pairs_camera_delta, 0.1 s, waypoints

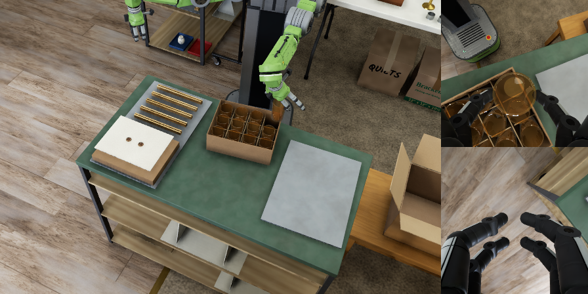R -403 -542 2078, -3 61 79, 39 74 -55, 15, tips 19 -15 146, 18 15 147, -18 15 146, -18 -15 147. L 253 -194 1746, 29 29 91, 71 57 -41, 126, tips 18 98 131, 18 -104 128, -18 -34 148, -18 34 148. Base. Camera 1482, 3 -61 -79

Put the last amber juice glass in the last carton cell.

R: position x=+0 y=+0 z=+0 rotation rx=+0.0 ry=-0.2 rz=-0.2 grip=-1 thumb thumb_x=+0 thumb_y=+0 thumb_z=+0 index index_x=+0 index_y=+0 index_z=+0 middle middle_x=+0 middle_y=+1 middle_z=+0 ring ring_x=+0 ring_y=+0 ring_z=+0 | L: position x=+1 y=+0 z=-1 rotation rx=+0.0 ry=-0.4 rz=-0.5 thumb thumb_x=+0 thumb_y=+0 thumb_z=+0 middle middle_x=+0 middle_y=+16 middle_z=-3 ring ring_x=+0 ring_y=-16 ring_z=-3 | base forward=-1 left=+0 turn_left=+0.0
